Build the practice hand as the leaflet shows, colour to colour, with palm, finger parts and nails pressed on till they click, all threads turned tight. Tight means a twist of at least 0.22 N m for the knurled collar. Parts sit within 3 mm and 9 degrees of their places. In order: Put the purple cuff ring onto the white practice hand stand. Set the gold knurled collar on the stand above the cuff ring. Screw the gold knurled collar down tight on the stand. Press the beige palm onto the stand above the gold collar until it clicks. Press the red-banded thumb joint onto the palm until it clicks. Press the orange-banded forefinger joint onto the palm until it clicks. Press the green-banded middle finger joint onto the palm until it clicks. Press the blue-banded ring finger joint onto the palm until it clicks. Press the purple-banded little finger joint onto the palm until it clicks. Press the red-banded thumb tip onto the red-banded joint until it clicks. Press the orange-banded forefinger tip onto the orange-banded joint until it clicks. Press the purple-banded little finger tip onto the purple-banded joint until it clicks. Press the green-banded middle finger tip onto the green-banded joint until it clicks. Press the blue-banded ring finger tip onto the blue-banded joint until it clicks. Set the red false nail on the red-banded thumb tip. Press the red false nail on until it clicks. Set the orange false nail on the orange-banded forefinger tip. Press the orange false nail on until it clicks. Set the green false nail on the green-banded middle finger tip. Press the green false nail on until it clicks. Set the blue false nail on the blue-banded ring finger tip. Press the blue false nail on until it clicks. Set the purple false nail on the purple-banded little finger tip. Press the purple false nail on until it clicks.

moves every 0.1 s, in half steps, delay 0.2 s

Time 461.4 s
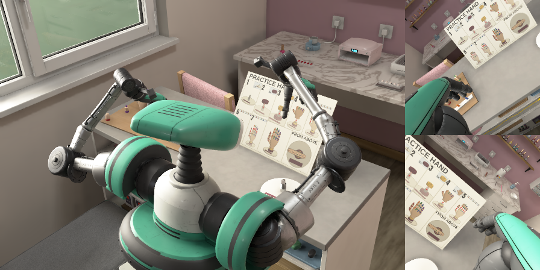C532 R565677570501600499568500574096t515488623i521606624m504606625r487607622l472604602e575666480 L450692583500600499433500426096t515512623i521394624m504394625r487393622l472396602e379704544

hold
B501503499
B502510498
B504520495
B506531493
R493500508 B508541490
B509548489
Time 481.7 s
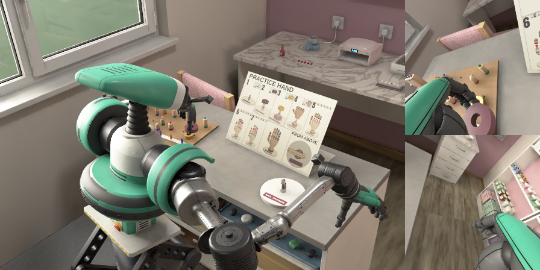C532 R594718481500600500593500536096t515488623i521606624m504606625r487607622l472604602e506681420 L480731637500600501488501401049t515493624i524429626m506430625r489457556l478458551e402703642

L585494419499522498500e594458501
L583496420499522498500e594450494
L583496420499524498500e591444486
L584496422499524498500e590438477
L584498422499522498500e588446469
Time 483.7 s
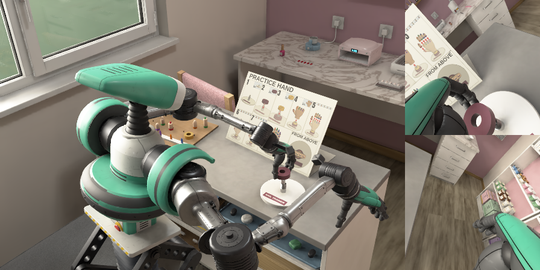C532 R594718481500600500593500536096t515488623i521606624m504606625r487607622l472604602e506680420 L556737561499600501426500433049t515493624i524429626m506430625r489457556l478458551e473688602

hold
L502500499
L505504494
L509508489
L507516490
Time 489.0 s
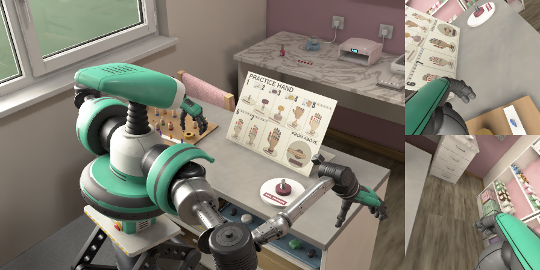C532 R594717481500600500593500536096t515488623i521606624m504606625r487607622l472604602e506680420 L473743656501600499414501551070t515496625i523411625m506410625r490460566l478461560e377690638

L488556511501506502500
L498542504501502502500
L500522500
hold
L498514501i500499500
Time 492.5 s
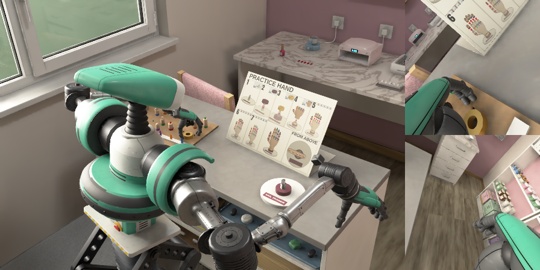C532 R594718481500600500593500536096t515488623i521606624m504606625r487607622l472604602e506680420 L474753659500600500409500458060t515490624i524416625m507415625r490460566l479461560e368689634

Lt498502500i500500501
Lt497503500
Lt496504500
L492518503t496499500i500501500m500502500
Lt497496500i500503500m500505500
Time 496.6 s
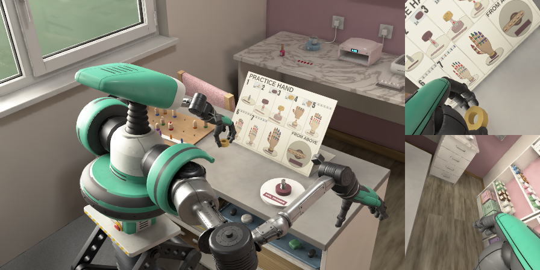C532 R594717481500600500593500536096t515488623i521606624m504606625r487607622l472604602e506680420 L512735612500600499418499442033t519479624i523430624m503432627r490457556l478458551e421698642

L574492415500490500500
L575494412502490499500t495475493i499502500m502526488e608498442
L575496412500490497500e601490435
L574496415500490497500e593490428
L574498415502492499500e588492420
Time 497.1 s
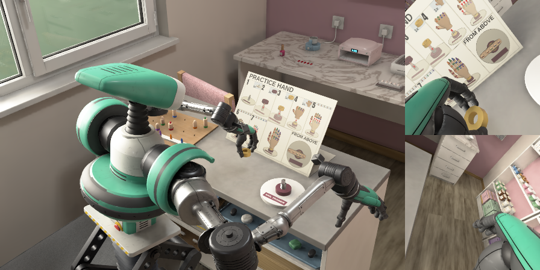C532 R594717481500600500593500536096t515488623i521606624m504606625r487607622l472604602e506680420 L531733589500600499424499435033t518479624i523430624m501432627r490457556l478458551e450698628

L574498415500492500500t494475493e581488414
L572496416499490498500e573466410
L570498423500490497500e560446415
L563500433500492497500e548438416
L538516458t494475493m505526487e529468445
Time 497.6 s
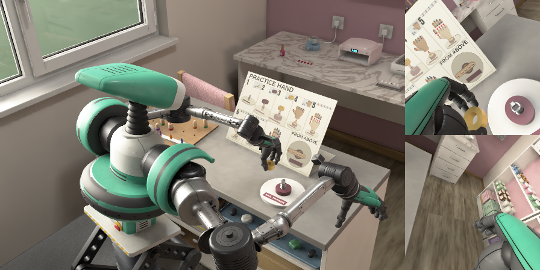C532 R594717481500600500593500536096t515488623i521606624m504606625r487607622l472604602e506680420 L550733566499600499430499429033t517479624i522431624m500433627r490457556l478458551e471691605

L517526483e508496480
L503526500
hold
L498500501499500498500t494474492m506527486
hold
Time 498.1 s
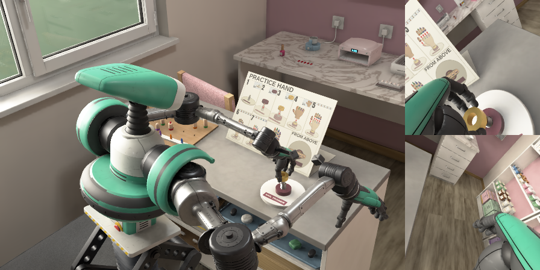C532 R594717481500600500593500536096t515488623i521606624m504606625r487607622l472604602e506680420 L557737558500600499432499427033t516479624i522431624m499433627r490457556l478458551e474688598

L500500500m504524488
L502500499503500493500t498472493i500499500m499522491
L505500496505500489500t502472493i500499500m497522490
L504508495506500491500t505472493m497524489
L502520496504500495500t505473494i500502500
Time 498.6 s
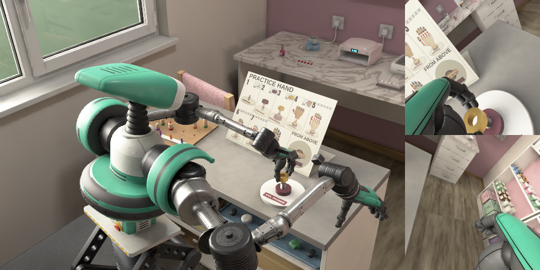C532 R594718481500600500593500536096t515488623i521606624m504606625r487607622l472604602e506680420 L557737558503600500432502427035t509481624i522431624m508431627r490457556l478458551e474688598

L500528497
L500528500t503473493i500502499m498525488
L498526501e497526500
L498522501e497528500
L498522501t503472493i500501500m499523490e497522500
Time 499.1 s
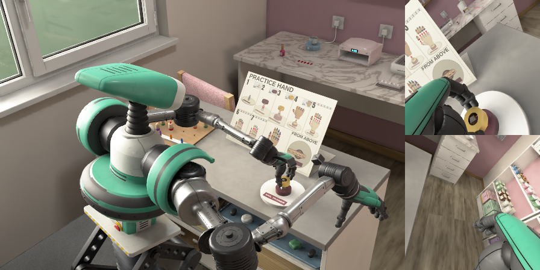C532 R594717481500600500593500536096t515488623i521606624m504606625r487607622l472604602e506680420 L558743557507600502432506427035t513481624i522431624m506432627r490457556l478458551e474691598

hold
Lt503471492m499521493
hold
hold
L500500497t500473492i500503499m501522491
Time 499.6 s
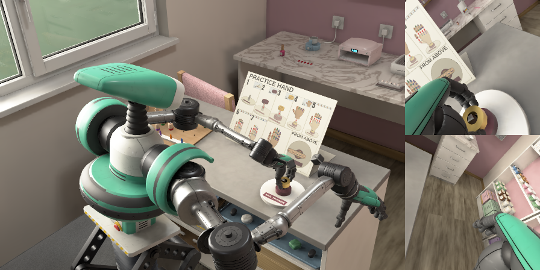C532 R594717481500600500593500536096t515488623i521606624m504606625r487607622l472604602e506680420 L558744557507600502432506427034t516480624i523431624m505432626r490457556l478458551e474694597

L500480497
L502482499
L502488499
hold
L500498500
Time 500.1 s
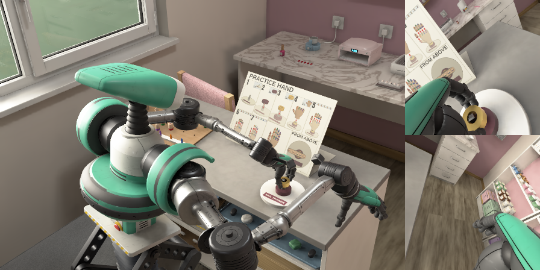C532 R594717481500600500593500536096t515488623i521606624m504606625r487607622l472604602e506680420 L557743557507600502432506427034t516479624i523430624m507430628r490457556l478458551e474693598

hold
L498498504496500501500t499474493m498524490
L496498505490500503500
L496500505
L497502502
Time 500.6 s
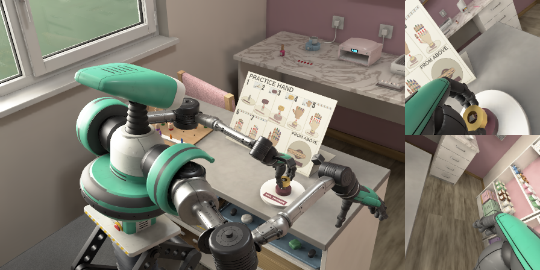C532 R594718481500600500593500536096t515488623i521606624m504606625r487607622l472604602e506680420 L557743558506600498432503427034t516479624i523430624m505431628r490457556l478458551e473693599

L497506500
L500510500
L500512500
L500514500
L498510501
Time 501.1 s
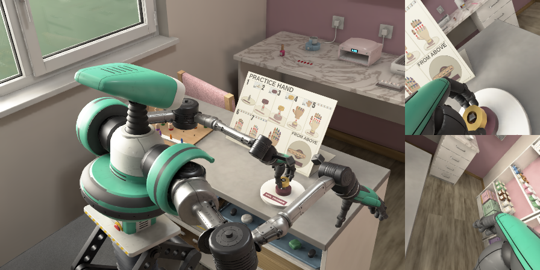C532 R594718481500600500593500536096t515488623i521606624m504606625r487607622l472604602e506680420 L557744558506600497432502427034t516479624i523431624m505431628r490457556l478458551e473695600

L498506501
Lt498474492m500524489
L498500501
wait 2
L497500500500530500500t497474493
L497502500503560500500
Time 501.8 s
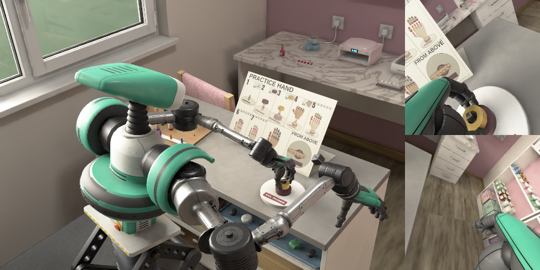C532 R594718481500600500593500536096t515488623i521606624m504606625r487607622l472604602e506680420 L557746558506600497432502427034t516479624i523430624m506431627r490457556l478458551e473695599

L497502500504584499500e465492567
L494502499506598498500
L494504499506604498500
L496504501504604499500t496475493m500525489
L494504502504596499500e475494530
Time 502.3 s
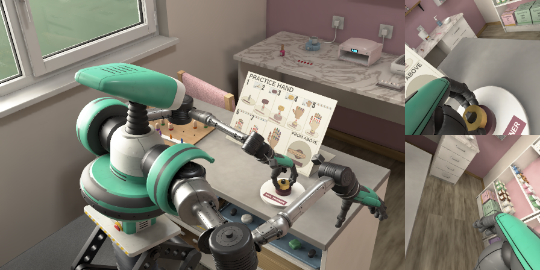C532 R594718481500600500593500536096t515488623i521606624m504606625r487607622l472604602e506680420 L557746557505600497402505481033t516478624i523430624m506430628r490457556l478458551e465695614

L495504504505588496500
L497504502505584496500t498476494m497525490
L498506504504584499500
L498506504504586499500t501476494i499503500m497527488
L497506507504592499500e533514454
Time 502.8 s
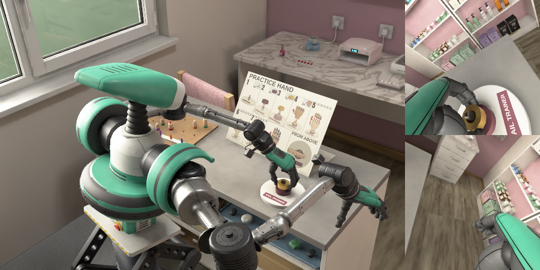C532 R594718481500600500593500536096t515488623i521606624m504606625r487607622l472604602e506680420 L556746557505600498420506559034t512478624i523430624m507429628r490457556l478458551e463696616

L500506507506598501500e546492430
L500504507507592500500
L500502507504576499500t497477493i500505499m501527487
L499502506503546500500
hold
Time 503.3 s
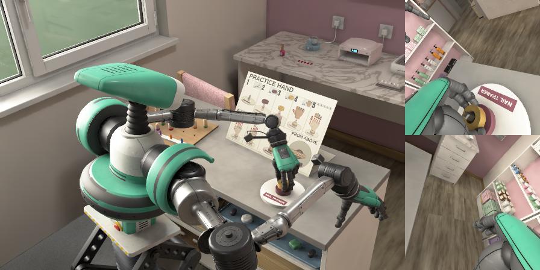C532 R594718481500600500593500536096t515488623i521606624m504606625r487607622l472604602e506680420 L556746557506600497487504599033t516477624i523429624m503430627r490457556l478458551e473696599

L501502504
Lt495477493i499504499m504527488
hold
Rr500499500 Lt495477493m503526488
Ri501500500m501500500r500480501l501492504 Lm500525489
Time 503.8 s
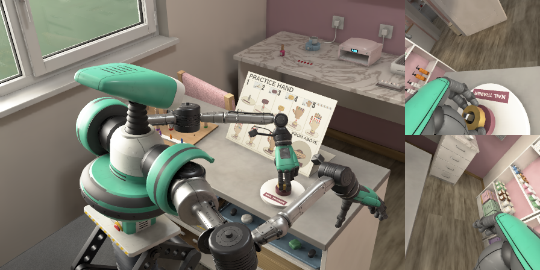C532 R594717481500600500593500536096t515488623i521606624m504606625r487607622l472604602e506680420 L556746557505600497501503600033t515478624i523430624m505430627r490457556l478458551e475695594

Ri502500500m502500500r501448487l503463506
Ri502500500r502438457l507439486 Lt501475493i500502499m496524490
Rr502460447l506448460
Rl504475456 Lt503475494i499502500
Rr501499488 Lt504476494m496526489
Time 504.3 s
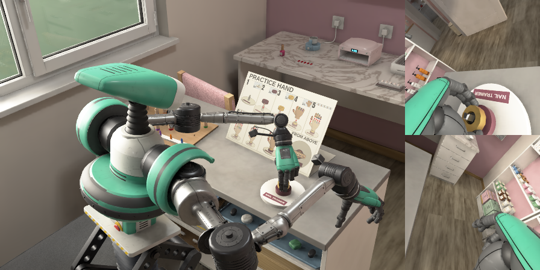C532 R594717481500600500593500536096t515488623i523605624m506606625r489544593l477550599e506680420 L556746557505600497501503600034t510479624i523430624m509429627r490457556l478458551e475695594

Rr500500498
Rt500502501i500494501m500497500r500500497l500501495 Lt503481496m498521492
Rt500508501i500489501m500492500 Lt499494499i500501500m502507498
Rt500511501i501487501m500488500 Lt498501500i501500500m502500500
Rt500512501i501495500m500488500 L501502504500500500500t498501500i500499500m501499500
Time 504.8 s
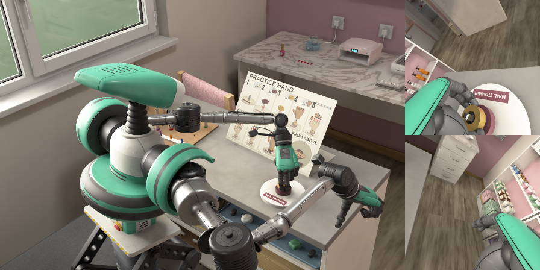C532 R594717481500600500593500536096t515489623i523601625m506604625r490540567l478539561e506680420 L556746557505600497501503600034t513479624i522430624m506429627r490457556l478458551e475695594

Rt500505500i500496500m500495500 Lt498502500i500498500m501499500
Rt500501500i499500500m501500500 L500502503t499503500i500498500m501499500
Rt500513500i499493500m500494499r500500499l501500499 Lt500505500i500494500m500495499r500501501l500501501
Rt500502500i500499500m500498500r500501500l501500500 Lt502510500i500486500m499487497r500500503
Rt500511500i500495500m500494500r500500499l500500499 Lt503508500m498487497r500501504l500501504
